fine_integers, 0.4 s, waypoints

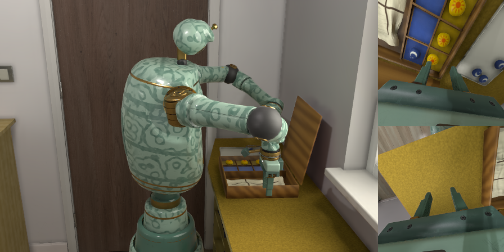R 369 -215 137, 0 1 -100, 0 100 1, 46. L 489 242 89, 1 0 -100, -20 98 0, 46. Base. Camera 55 -1457 808, 3 94 -33, 100 -3 0
36934,-21501,13733,-59,-31386,-192,4577,48923,24187,8900,-3191,31187,-3,4644,0,0,0

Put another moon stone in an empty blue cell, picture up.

36914,-21498,13753,-58,-31390,-180,4577,48386,35868,7215,-7432,30462,-2,4644,5,6,0
